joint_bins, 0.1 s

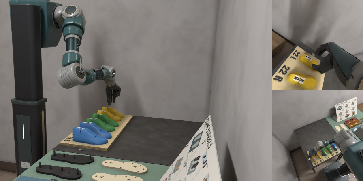R joints -43 14 22 127 30 -52 -11, 273 -295 101, 2 -1 -100, 100 1 2, 39, tips 16 20 124, 24 74 125, 7 74 125, -10 42 58, -22 41 52. Torso joints 813. Base. Camera -1208 -785 511, 95 22 -21, 23 -97 4

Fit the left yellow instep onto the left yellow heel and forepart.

124 127 130 138 127 122 131 130 128 128 128 127 129 128 128 128 128 128 129 127 127 129 127 128 128 128 128
